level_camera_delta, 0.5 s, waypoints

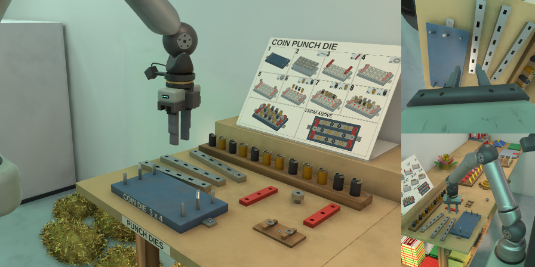R -45 280 878, 0 100 0, 51 1 86, 36. Base. Camera 405, 0 29 96, 100 -1 0

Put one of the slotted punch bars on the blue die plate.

R522566586500532500500 B500500500
